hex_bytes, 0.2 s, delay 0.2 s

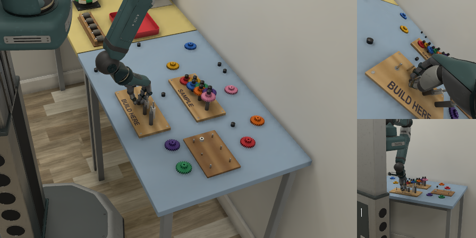R -82 1064 1267, 0 100 0, 88 0 48, 7, tips 15 35 125, 24 58 126, 6 56 126. Base. Camera 1096, 4 67 74, 100 -6 0

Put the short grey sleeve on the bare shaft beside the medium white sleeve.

7FB80174E800800800C247FF7DE8018008347FF80083A7FF800800800
